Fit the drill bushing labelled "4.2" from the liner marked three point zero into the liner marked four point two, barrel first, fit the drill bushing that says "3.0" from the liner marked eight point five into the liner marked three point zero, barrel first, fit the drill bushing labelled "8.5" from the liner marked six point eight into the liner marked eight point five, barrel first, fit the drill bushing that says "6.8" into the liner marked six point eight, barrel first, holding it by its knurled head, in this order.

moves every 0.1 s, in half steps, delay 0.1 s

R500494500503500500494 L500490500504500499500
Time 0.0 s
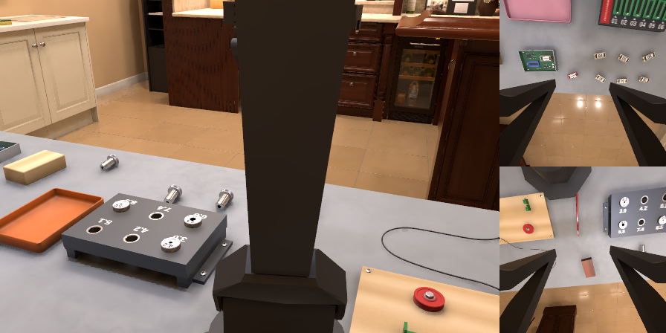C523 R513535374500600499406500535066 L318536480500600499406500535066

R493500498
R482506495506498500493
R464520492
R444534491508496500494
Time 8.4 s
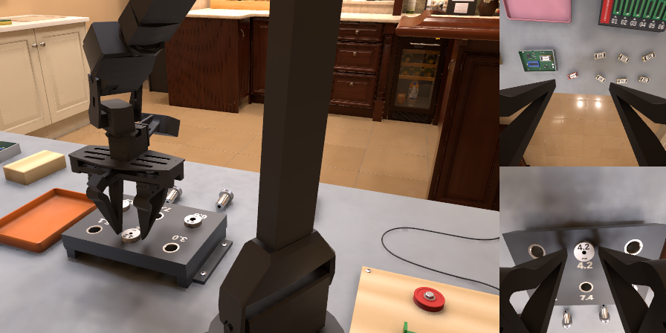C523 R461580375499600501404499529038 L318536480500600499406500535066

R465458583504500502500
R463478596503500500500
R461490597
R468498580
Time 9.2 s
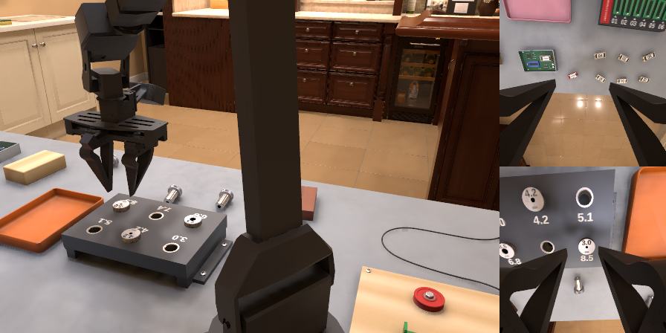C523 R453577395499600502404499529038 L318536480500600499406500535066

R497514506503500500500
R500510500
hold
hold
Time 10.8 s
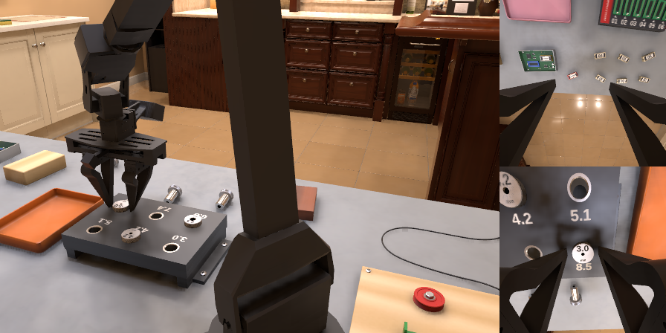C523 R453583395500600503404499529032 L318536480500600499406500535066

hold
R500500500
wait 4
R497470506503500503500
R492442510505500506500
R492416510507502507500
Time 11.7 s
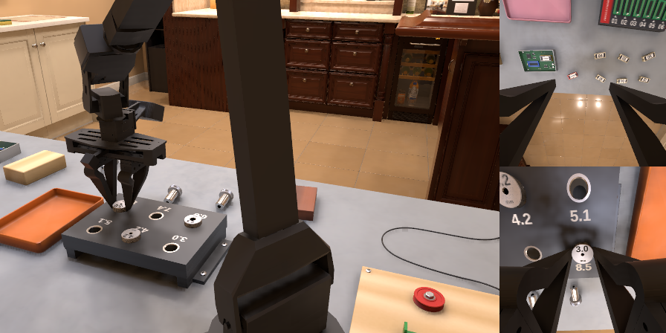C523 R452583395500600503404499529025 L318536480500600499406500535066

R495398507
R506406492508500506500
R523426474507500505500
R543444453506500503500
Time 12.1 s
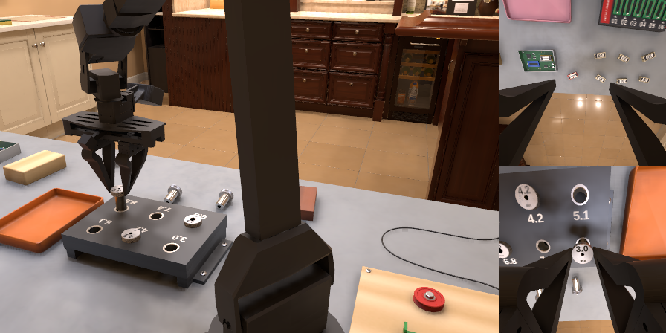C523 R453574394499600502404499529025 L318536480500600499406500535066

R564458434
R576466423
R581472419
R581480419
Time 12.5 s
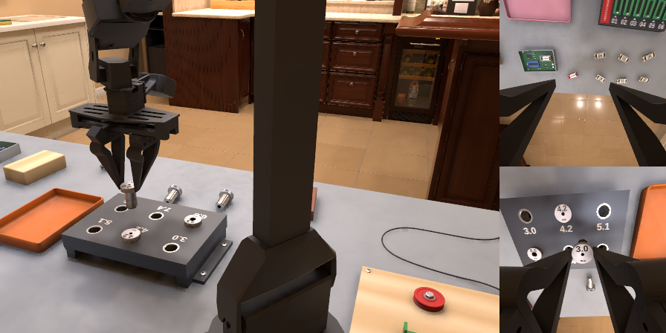C523 R462570384500600502404499529025 L318536480500600499406500535066

R578486422
R563492435
R546498453
R528506472
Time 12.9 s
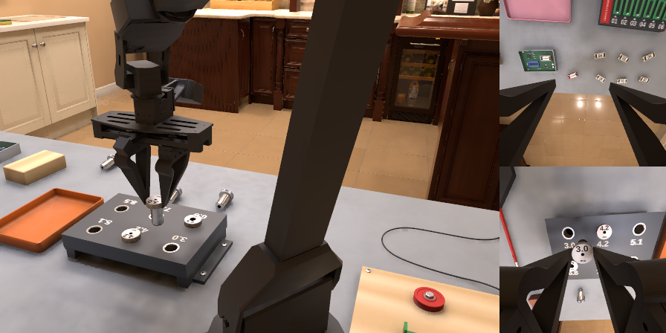C523 R473570372500600502404499529025 L318536480500600499406500535066

R515512487
R507516496501500501500
R503516497500500500500
R501512499
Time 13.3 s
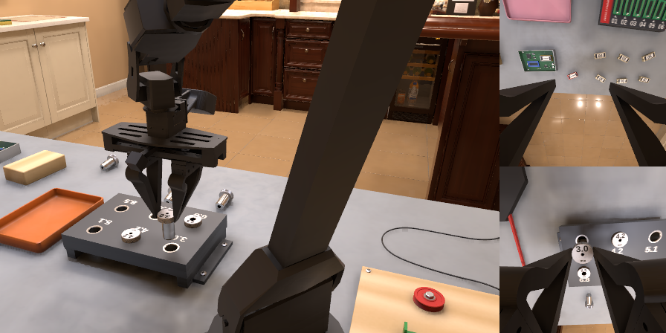C523 R476572370499600503404498529025 L318536480500600499406500535066

R501510499
hold
hold
R501508501
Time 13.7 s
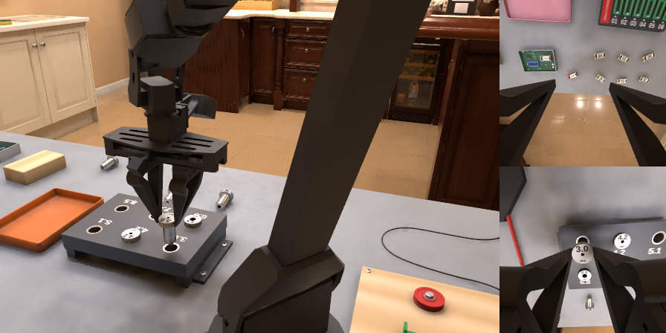C523 R476573369499600502404499529025 L318536480500600499406500535066

R501512501
R501518501499500501500
R503520500
R503520500
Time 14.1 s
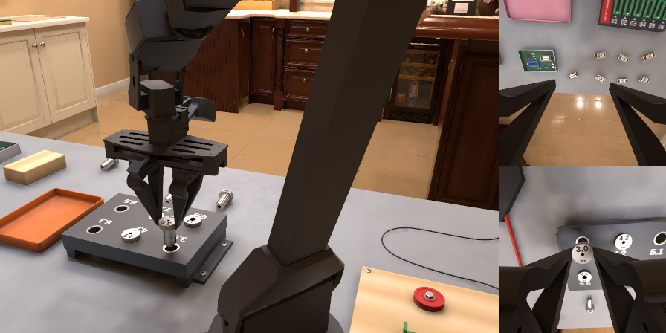C523 R476575369499600502404499529025 L318536480500600499406500535066

R503518500
hold
R500508500
hold
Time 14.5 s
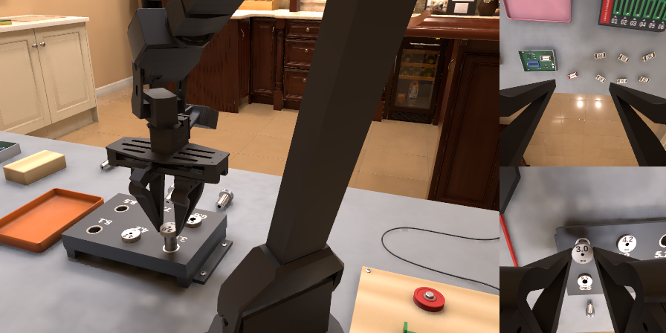C523 R476577369499600502404498529025 L318536480500600499406500535066

hold
R501514499
R500524497
R500532497
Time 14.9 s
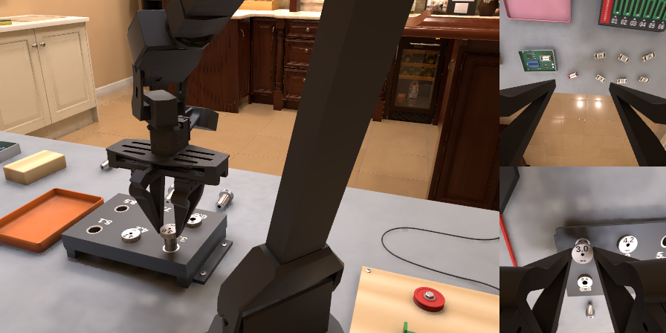C523 R476578369499600502404498529025 L318536480500600499406500535066

R500532497
R500526497
R500518497499500499513
hold
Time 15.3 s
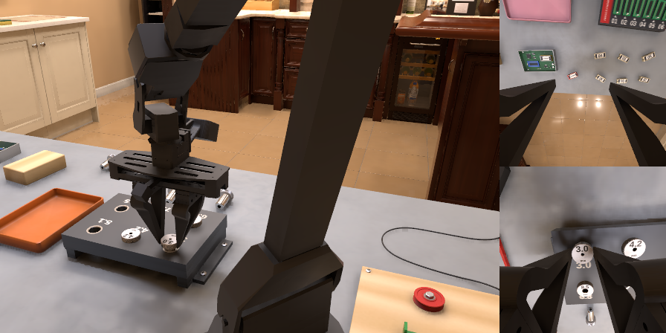C523 R476582369499600502404498529025 L318536480500600499406500535066

hold
R500504500
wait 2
R497482506504500502500
R495462512506500503500
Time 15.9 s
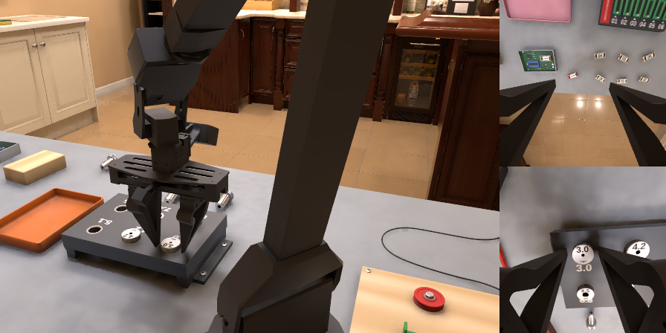C523 R476583369499600502404499529038 L318536480500600499406500535066

R502442526
R506430546508500503500
R519442572
R529460592506500500500
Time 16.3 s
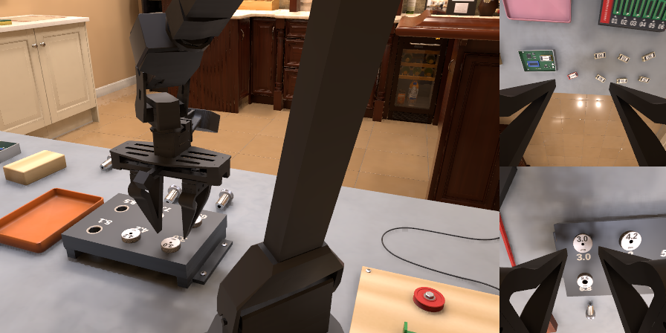C523 R478577373499600502404499528038 L318536480500600499406500535066

R528480591
R523500573504502499500
R515512543503502500500
R507520520
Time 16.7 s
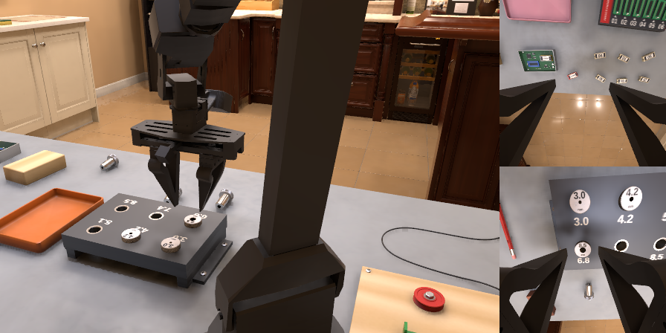C523 R482576384500600503404499529038 L318536480500600499406500535066

R502520509500500500500
R503518500
hold
hold
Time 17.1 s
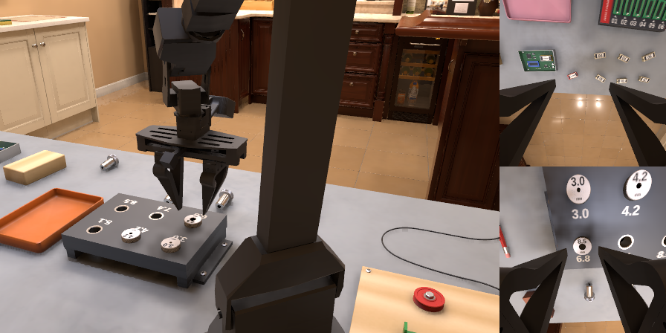C523 R482578385500600503404499529038 L318536480500600499406500535066

hold
hold
R501510501
R501518501
R501524501
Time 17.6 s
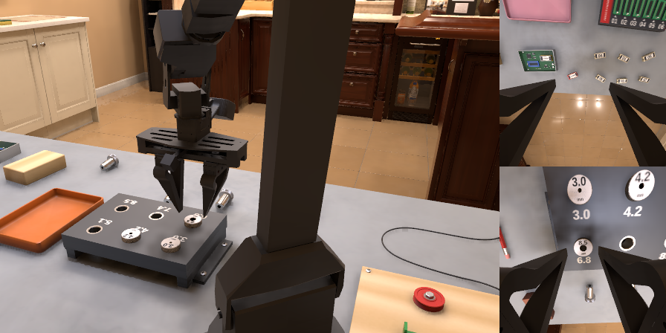C523 R482579385500600503404499529038 L318536480500600499406500535066

R503524500
R503520500
R503514500
hold
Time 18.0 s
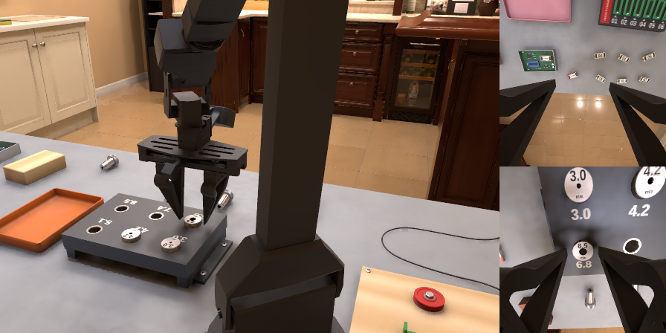C523 R482582385500600503404499529038 L318536480500600499406500535066

hold
R500504500
R500502500500500500462
hold
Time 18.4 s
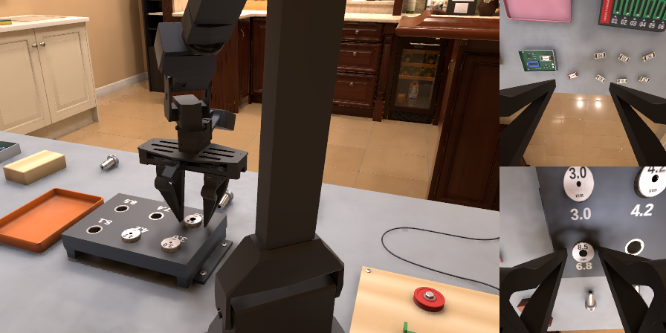C523 R482583385500600503404499529038 L318536480500600499406500535066

hold
hold
R503502500
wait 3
R500480506504500502500
R497456511506500503500
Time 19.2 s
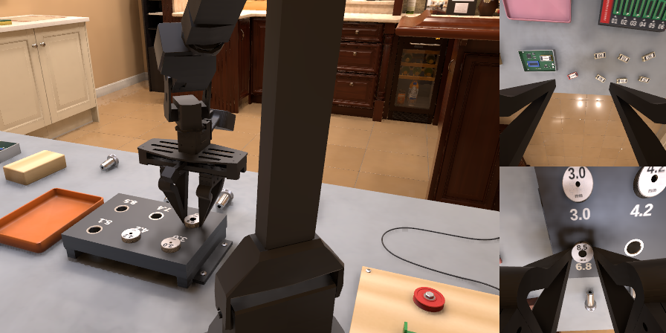C523 R482583385500600503404499529025 L318536480500600499406500535066

R497430511
R494412511508500503500
R482414513
R466428520
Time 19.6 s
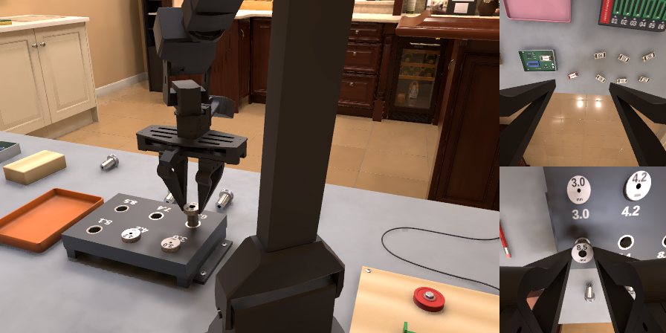C523 R482575385500600502404499529025 L318536480500600499406500535066

R441450527506500503500
R418466534503498503500
R400480539
R393488540
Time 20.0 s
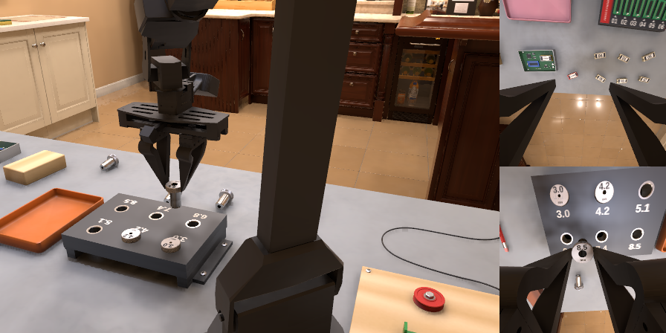C523 R472570389499600503404498529025 L318536480500600499406500535066

R392490541
R396492537
R415496531
R435500524
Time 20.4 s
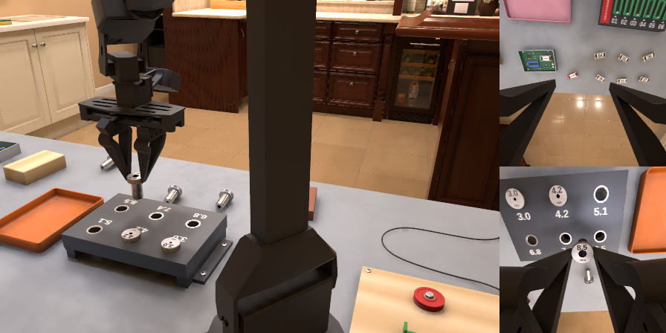C523 R457570394499600503404499529025 L318536480500600499406500535066

R458508516503500503500
R475512511
R487514506503500503500
R494514503501500501500
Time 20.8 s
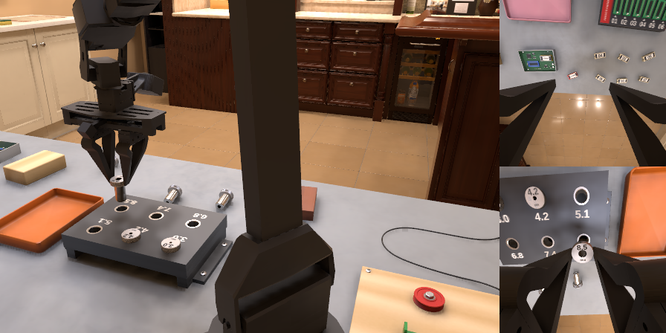C523 R453573396499600503404498529025 L318536480500600499406500535066

R499510499
hold
hold
hold
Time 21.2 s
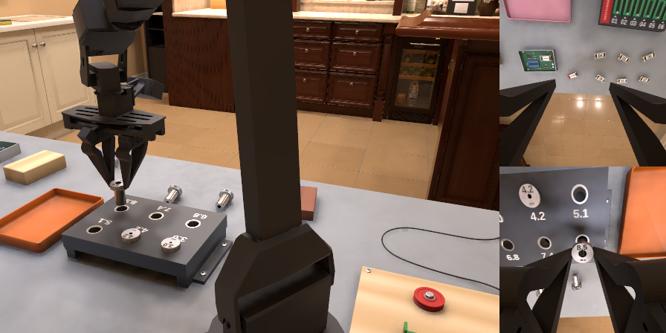C523 R453574396499600503404498529025 L318536480500600499406500535066

R499504499
R497510497
R497514497
R499516499
R499514499
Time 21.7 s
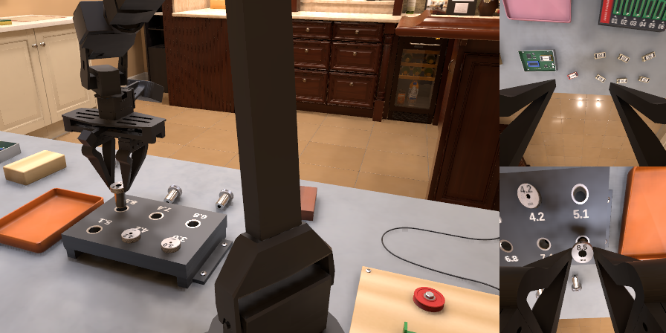C523 R453576395499600503404498529025 L318536480500600499406500535066

R499514499
hold
hold
hold
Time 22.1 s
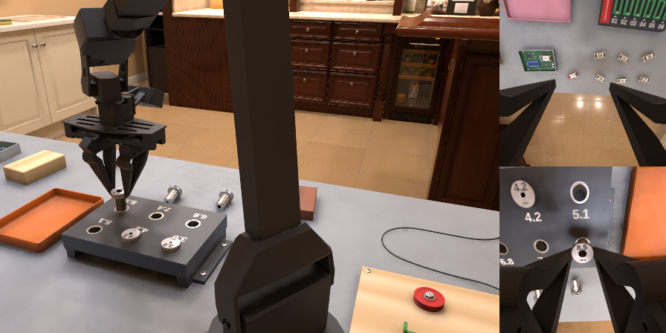C523 R453578395499600503404498529025 L318536480500600499406500535066

hold
R499510499
R499522499500500500500
R499528499
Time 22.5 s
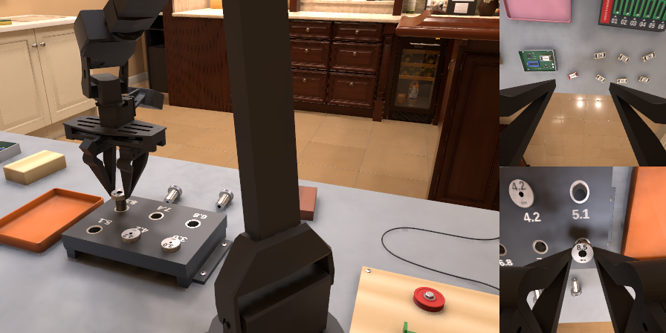C523 R453579395499600503404498529025 L318536480500600499406500535066

R499528499
R499522499
R499514499500500500513
hold
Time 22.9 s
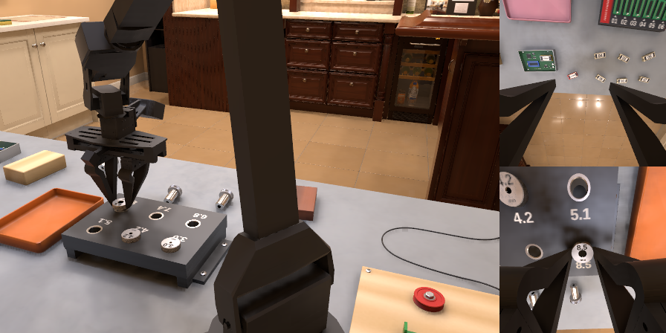C523 R453583395499600502404499529030 L318536480500600499406500535066

hold
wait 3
R496472504506500503500
R494450508505500506500
R505450514498500507500
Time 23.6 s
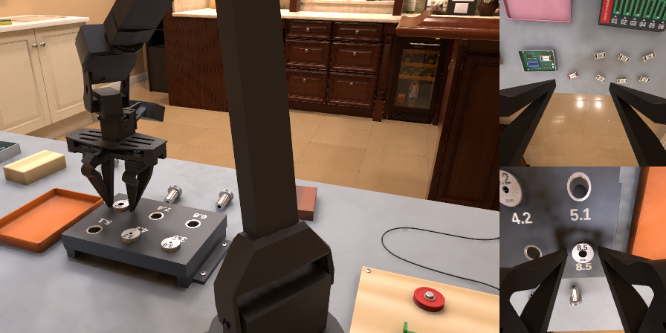C523 R453583395500600502404499529038 L318536480500600499406500535066

R518454526490502509500
R546460545481504512500
R568466557475504511503
R586476565471504513500
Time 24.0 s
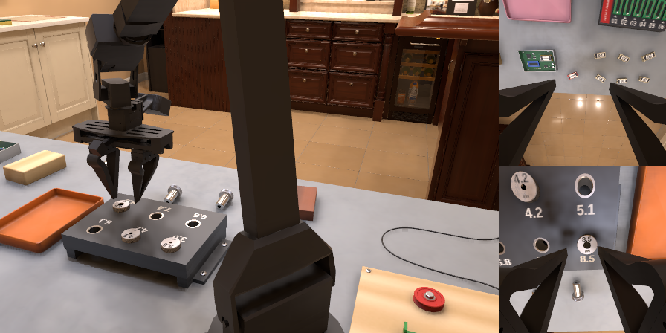C523 R457579398496600494404498528038 L318536480500600499406500535066

R593482567468506513500
R596486570468506513500
R595490573468506513500
R597494572468504513500
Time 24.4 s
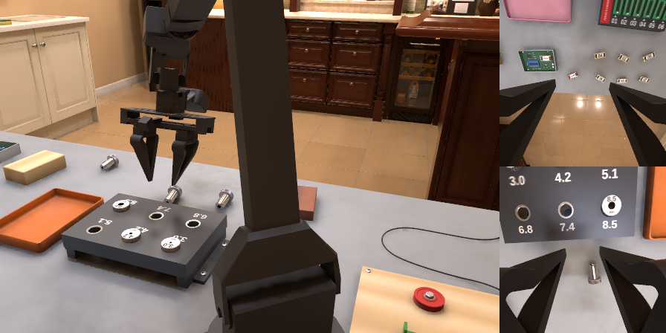C523 R471577407491597476405498530041 L318536480500600499406500535066

R598498570470504514500
R596502567470504514500
R590506564470504514500
R572508553474504510500
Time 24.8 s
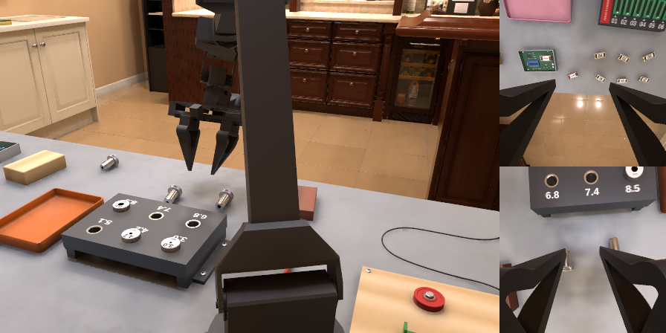C523 R486578417484590459405497532041 L318536480500600499406500535066

R553510541481502509500
R531512526
R515514516
R505512509
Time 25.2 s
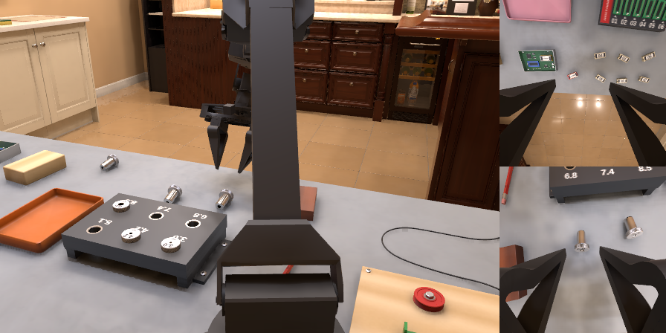C523 R494582422480584450406497533041 L318536480500600499406500535066

R503508506501502501500
R501504507503502500500
hold
hold
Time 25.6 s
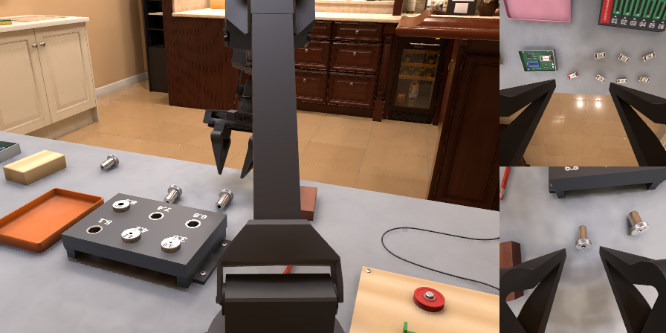C523 R495584423479584449406497534041 L318536480500600499406500535066

hold
R496488496506498500500
R491486490510496499500
R487492482510494499500
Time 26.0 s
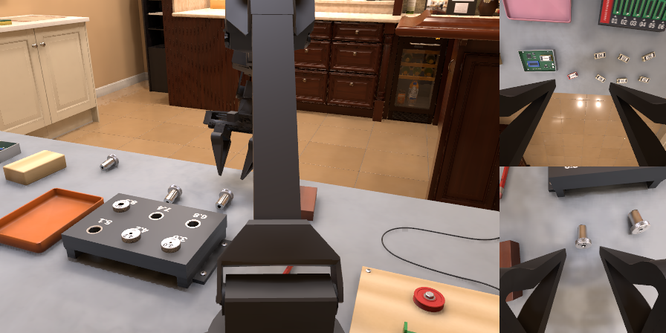C523 R495585422479583449406497534041 L318536480500600499406500535066

R485492484511494501500
R491506487507496502500
R495524491503498500500
R497522497
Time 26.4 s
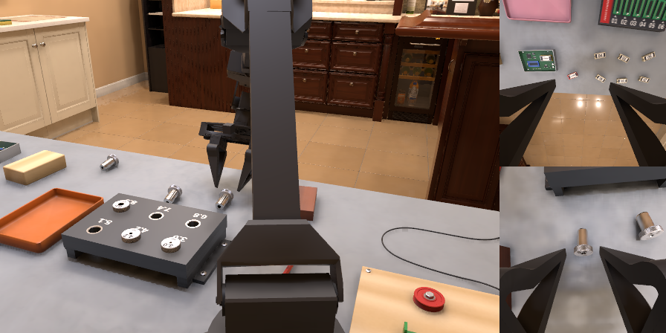C523 R493589419481584448405498531041 L318536480500600499406500535066

R496518498
R497512497500498500500
hold
hold
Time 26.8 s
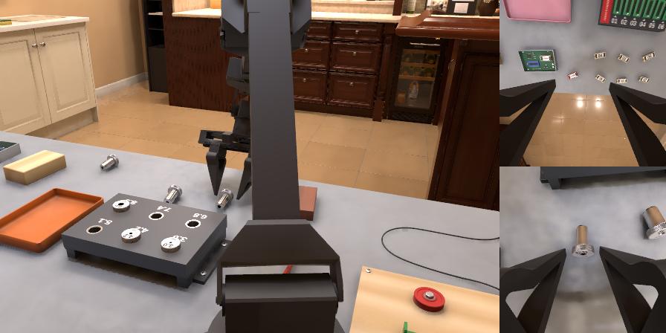C523 R493592418481584449405498531041 L318536480500600499406500535066

R497498500501498501460
hold
hold
R497496500500500500500
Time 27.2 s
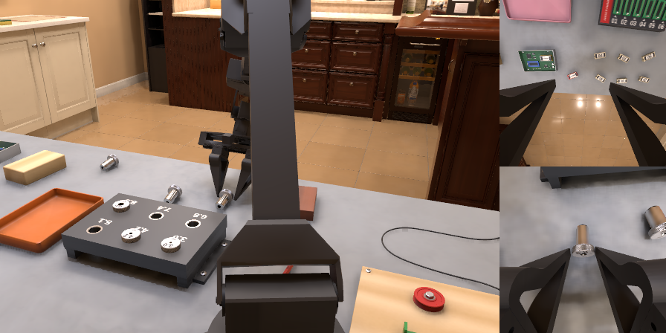C523 R493593418481584449405498531025 L318536480500600499406500535066

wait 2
R498468507506500500500
R497442511511500501500
R497428506521498497500
R494418500532496493500
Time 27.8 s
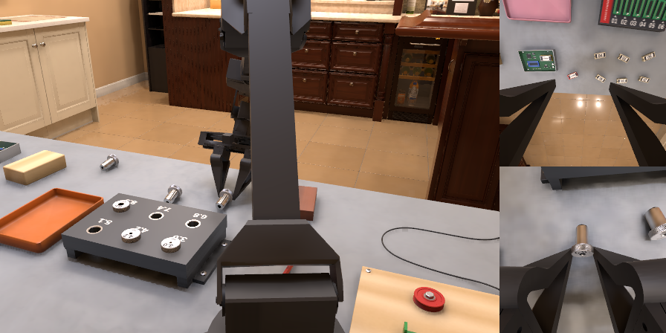C523 R493591418482584449405498531024 L318536480500600499406500535066

R489414485543492488500
R486420472550492487500
R486426464555490486500
R486430461557490486500
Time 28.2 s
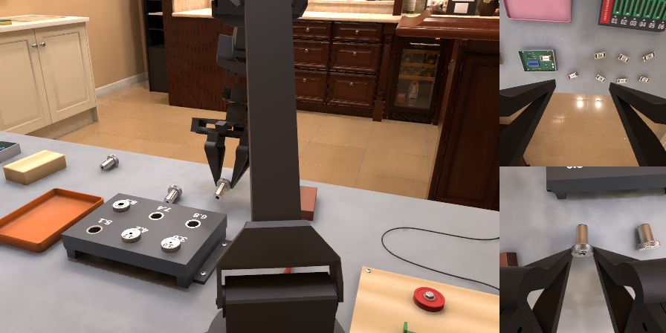C523 R492583414490594466404499526024 L318536480500600500406500535066

R485436462557490486500
R482440462557490489500
R481444461557490489500
R479446459556490490500
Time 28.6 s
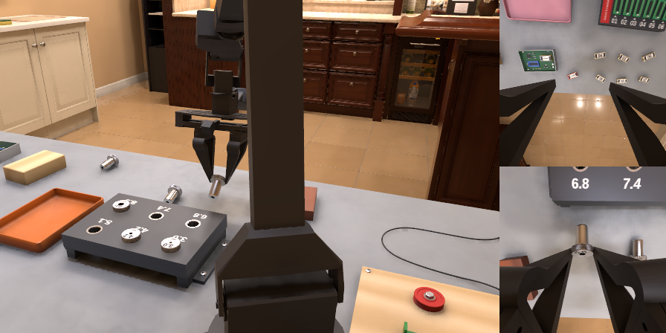C523 R490578408499600492402500521024 L318536480500600500406500535066

R479450459557488492500
R481454458557488492500
R481458458557488492500
R480460456556488493500
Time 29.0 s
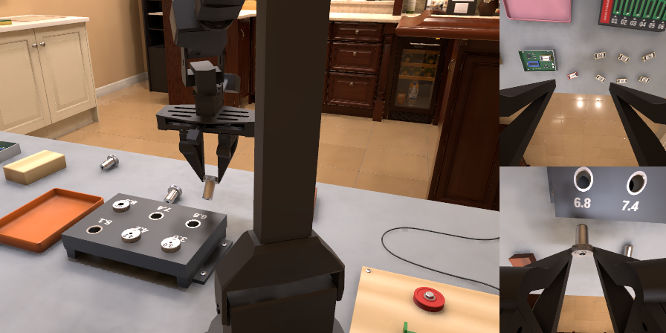C523 R487573401505598518401502517024 L318536480500600500406500535066

R477464456554486494500
R478468455554486494500
R477472453553486496500
R477478453554484497500
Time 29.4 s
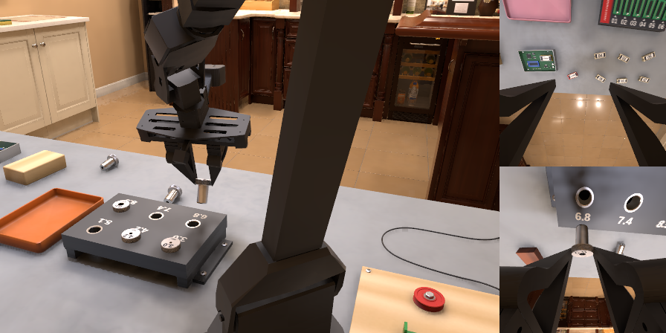C523 R484571393508590543401503513024 L318536480500600500406500535066

R477482453553484496500
R480486454551484497500
R483490464543484497500
R489492475533486497500
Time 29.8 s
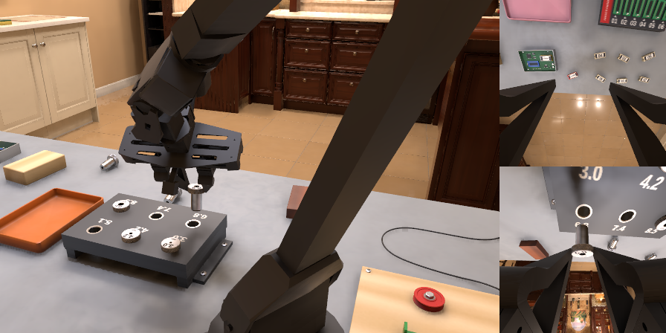C523 R481570386508576564400503509024 L318536480500600500406500535066

R492504485
R495516491510494496500
R496518496
R497518497
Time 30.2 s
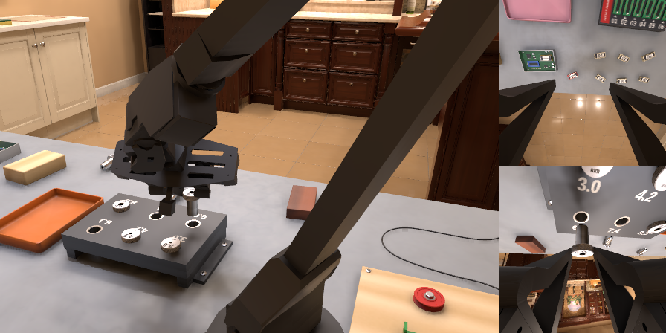C523 R480572384506571570400503506024 L318536480500600500406500535066

hold
hold
hold
hold
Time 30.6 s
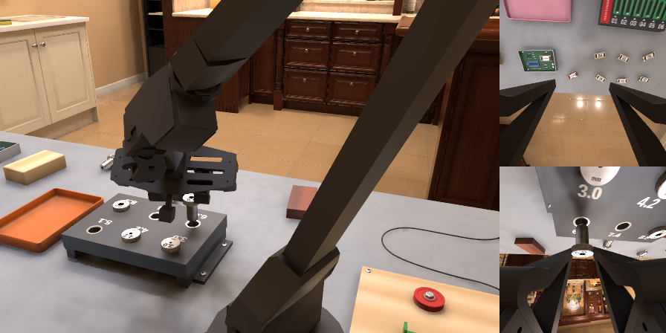C523 R480573384507570571400504505024 L318536480500600500406500535066

R500508500499498499500
R503512500
R503516500499500499500
R503518500
R503518500499500499500
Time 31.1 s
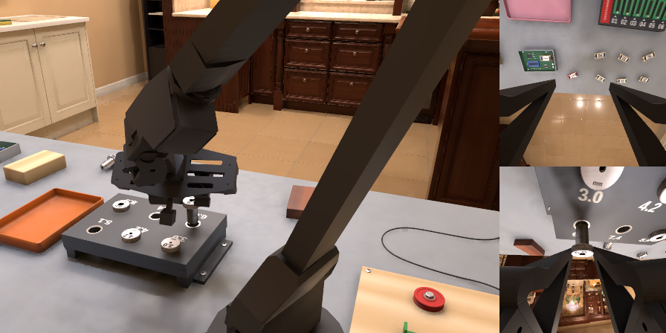C523 R480575384507571570400504505024 L318536480500600500406500535066

R501516499
R501512499
hold
hold
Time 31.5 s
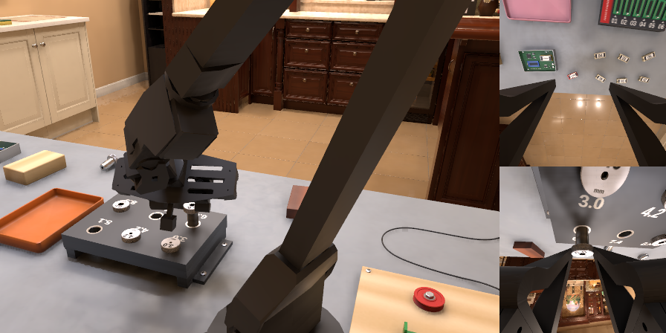C523 R480576384507571570400505505024 L318536480500600500406500535066

hold
R503514497
R502524496
R502530496
